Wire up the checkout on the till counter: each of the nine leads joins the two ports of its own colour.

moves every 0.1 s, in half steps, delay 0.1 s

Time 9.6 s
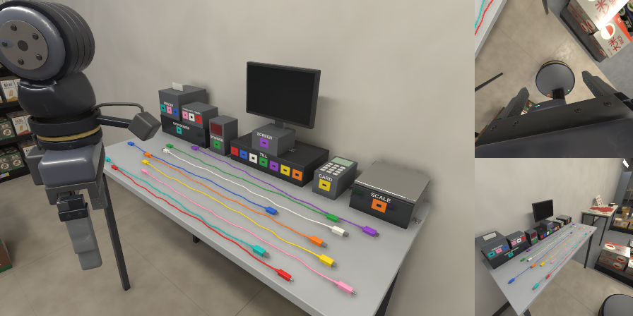C526 R451564325500600500531500405110e368492323

hold
R500504500
R500516500e500518500
R498534499e500536500
R498546499e500544500
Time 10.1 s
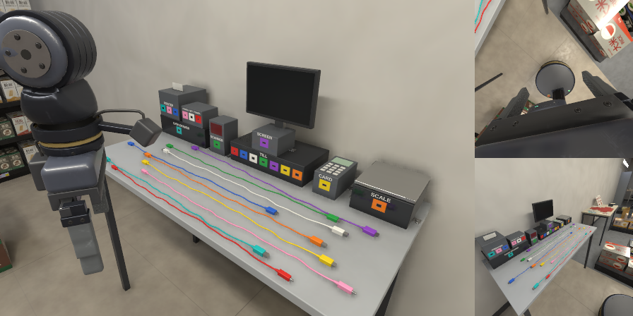C526 R451567325500600500531500405110e368493323

R500552500e502542501
R500546500e500542500
R498542499e500542500
R498538499e498542499
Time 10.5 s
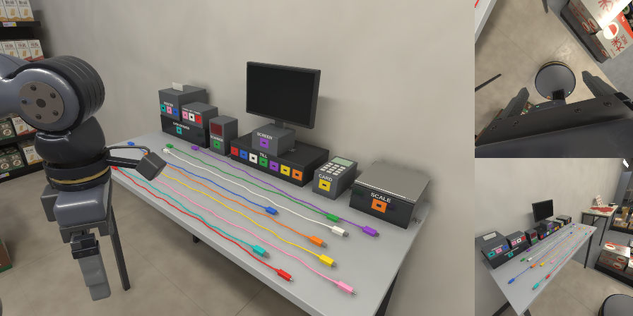C526 R451578325500600500531500405110e368502323

R498538499e500542500
R498534499e497542500
R498520499e497532500
R500504500
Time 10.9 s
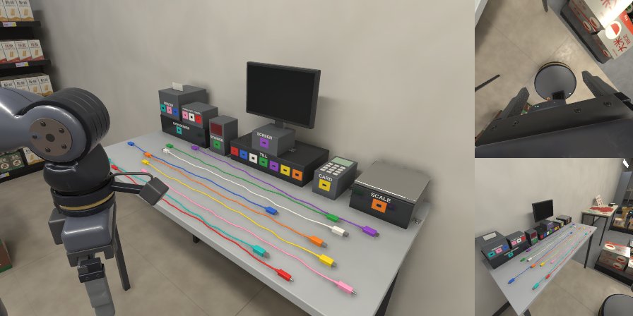C526 R451586325500600500531500405110e368512323

hold
hold
hold
hold
B502500501
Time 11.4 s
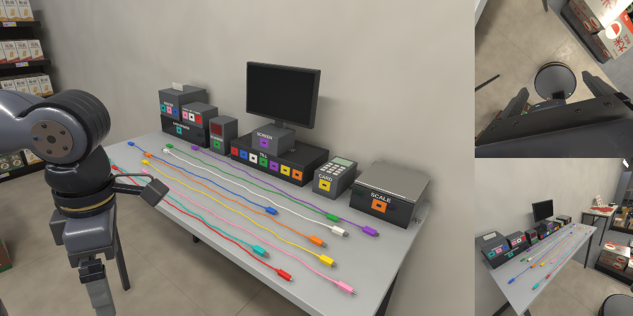C526 R451586325500600500531500405110e368514323

B508501506
B518503512
B527505518
B536507524
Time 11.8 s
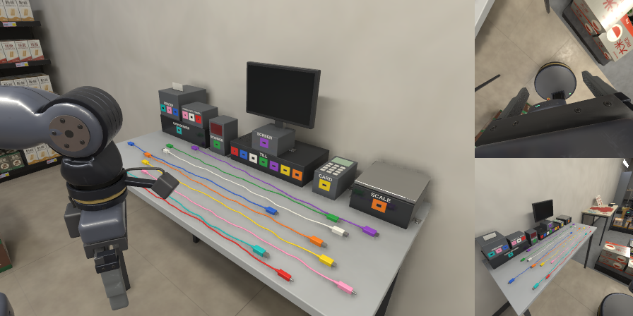C526 R455586330501600500534500406110e371514326

B544508530
B550509534
B555510538
B559512541
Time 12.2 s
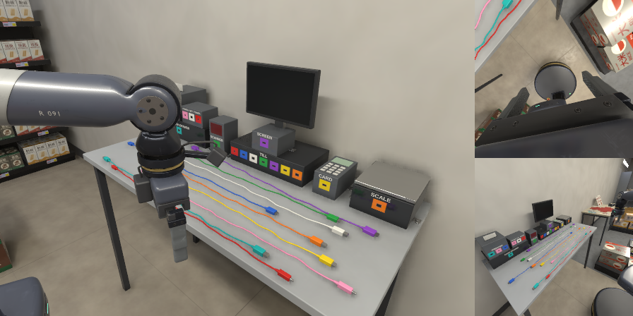C526 R471586352500600500543500409110e387514338

B563513543
B566513545
B567513546
B567513546
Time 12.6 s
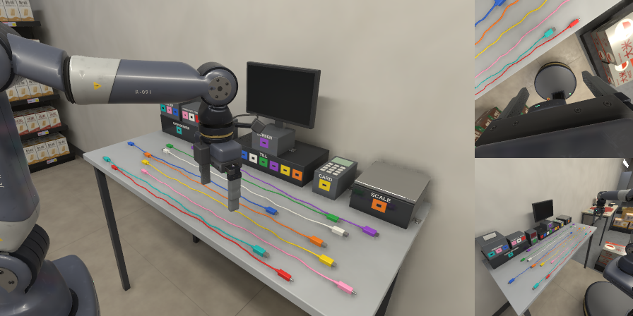C526 R490586385500600500554500416110e408514359

B565513545
B563513544
B558511540
B552510536
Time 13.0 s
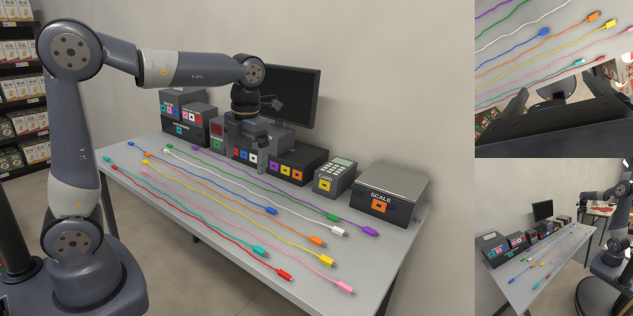C526 R504586421500600500565500424110e426514384

B545509531
B539507527
B531505521
B522504515
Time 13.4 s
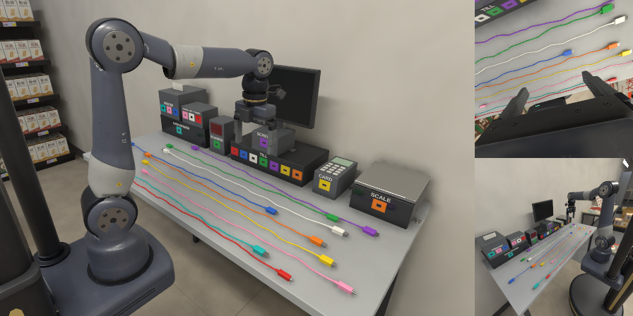C526 R511586446500600500572499431110e438514403

B513502509
hold
hold
hold
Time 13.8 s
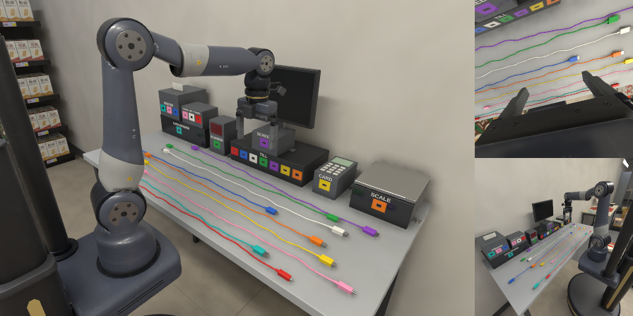C526 R512586452500600500573500432110e441513409

hold
hold
E488505
E461515
